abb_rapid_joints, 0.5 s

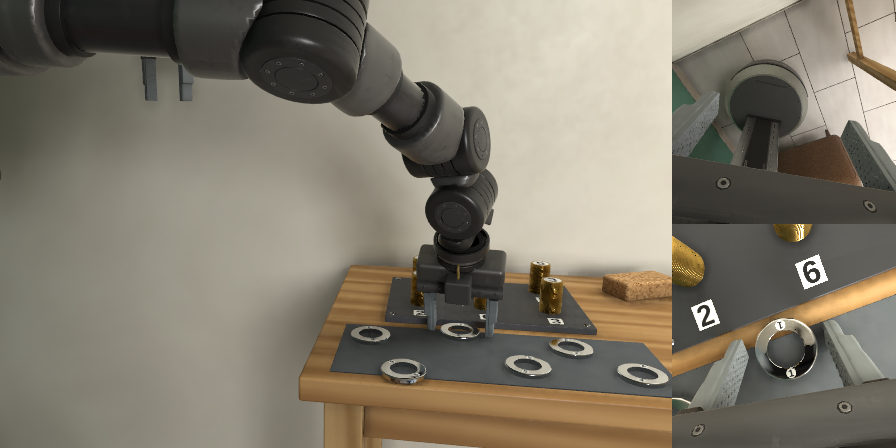R joints 89 63 -119 71 -37 15 79, 588 -555 15, 37 19 -91, 46 -89 0, 69. L joints 147 -9 -131 99 -30 49 -157, 456 -15 330, 0 0 -100, 0 -100 0, 110. Torso joints 715. Camera -87 -970 319, 70 69 -21, 70 -71 1
T_ROB_R: MoveAbsJ [88.9,62.6,-118.8,71.3,-36.8,14.7,78.9], vmax, fine, tool0;
T_ROB_R: g_MoveTo 68.5;
T_ROB_L: MoveAbsJ [147.0,-8.5,-131.4,98.5,-29.7,49.0,-157.1], vmax, fine, tool0;
T_ROB_L: g_MoveTo 110.0;
Set_torso [715.1];

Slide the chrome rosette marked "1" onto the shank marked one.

T_ROB_R: MoveAbsJ [91.5,63.5,-118.4,73.0,-39.5,14.2,79.0], vmax, fine, tool0;
T_ROB_R: g_MoveTo 43.0;
T_ROB_L: MoveAbsJ [147.1,-8.4,-131.4,98.7,-29.7,48.9,-157.1], vmax, fine, tool0;
